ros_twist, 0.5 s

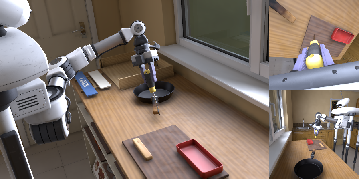R 734 183 242, -5 -34 -94, 41 -86 30, 33. Base. Camera 74 -891 760, 43 81 -40, 85 -52 -12

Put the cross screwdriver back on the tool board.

twist: {linear: {x: -0.068, y: -0.100, z: -0.035}, angular: {x: -0.37, y: -0.75, z: -1.75}}
gripper: {position: 0.027}
cmd_vel: {linear: {x: 0.000, y: 0.000}, angular: {z: 0.000}}
